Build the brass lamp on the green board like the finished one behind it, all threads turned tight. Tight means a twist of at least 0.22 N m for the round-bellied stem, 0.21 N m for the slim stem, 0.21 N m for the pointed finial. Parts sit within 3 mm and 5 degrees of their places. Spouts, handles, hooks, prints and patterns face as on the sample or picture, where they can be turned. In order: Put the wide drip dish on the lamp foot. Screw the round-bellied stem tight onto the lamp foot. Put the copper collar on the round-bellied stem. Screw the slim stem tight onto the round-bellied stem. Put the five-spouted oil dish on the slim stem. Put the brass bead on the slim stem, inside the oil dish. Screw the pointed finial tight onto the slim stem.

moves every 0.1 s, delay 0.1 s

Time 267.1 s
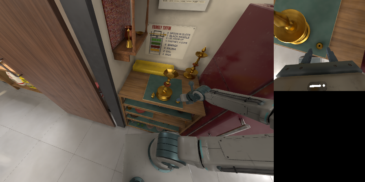C549 R588649355495590542600502508049e611551257

hold
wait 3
R500504502
R500510505
R499517508
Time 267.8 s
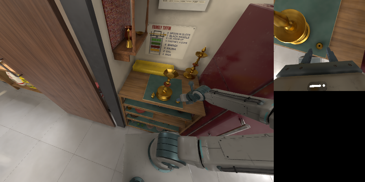C549 R588649356495590542600501508049e611551258

R499521510
R499521510
R499518508
R500512505
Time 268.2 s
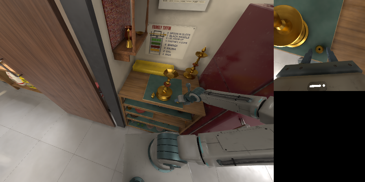C549 R587657360495591542600502508049e614554266

R500506503
R500502501
hold
hold
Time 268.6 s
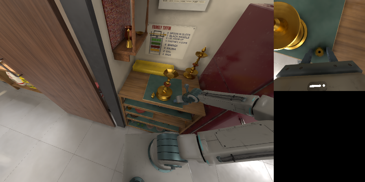C549 R587661361495591542600502508049e615556270

R500500500500500499460
R500500500500500499460
R500500500500500500467
hold
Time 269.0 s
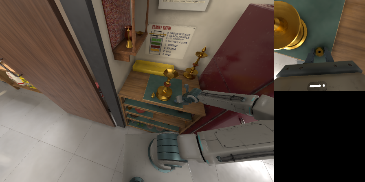C549 R587661361496591542600501508032e615555270

hold
hold
R500496501499501500500
R501490502499502500500
R503479504499505500500e492490495
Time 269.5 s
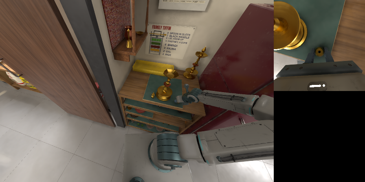C549 R587661361496591542600501507032e614555270

R505469506498508501500
R507461510497512501500
R508455513497516501500
R508452514497518501500e481480501
